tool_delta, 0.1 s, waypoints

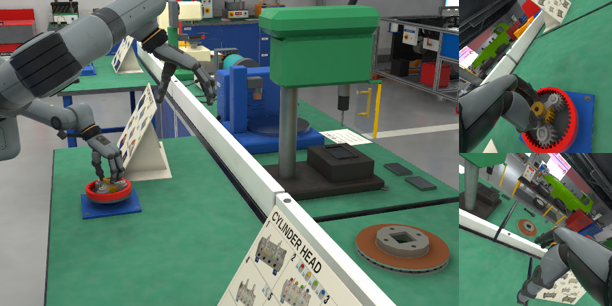R -107 303 1220, 0 100 0, 100 0 2, 96, tips 17 -13 122, 29 106 123, 6 107 125, -18 107 121. L -391 646 1558, 3 100 -3, -90 4 43, 28, tips 17 -24 124, 25 -69 125, 6 -68 125, -13 -40 67. Base. Camera 1559, 0 34 94, 100 1 0

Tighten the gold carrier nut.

R500501501500500500500 L498500500500501539484t499493499i500505499m500503499r500501500
